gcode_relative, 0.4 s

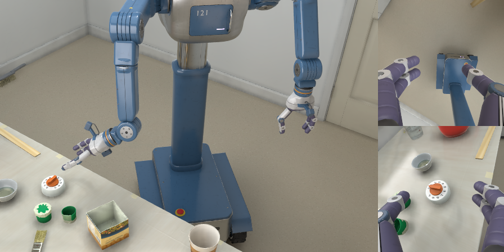R 477 -530 121, -14 -82 -56, -92 32 -23, 106, tips 0 -62 145, 12 61 147, -12 61 147. L 546 225 215, 0 0 -100, 0 -100 0, 69, tips 0 44 146, 12 -43 147, -12 -43 147. Camera 1731 -430 1179, -78 19 -60, 20 98 4

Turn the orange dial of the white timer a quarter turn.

T1 G91 G1 X7.3 Y-12.7 Z-26.3 A-8.4 B8.5 C10.5 S105.7
T2 G91 G1 X0.0 Y0.0 Z0.0 A0.0 B0.0 C0.0 S69.7
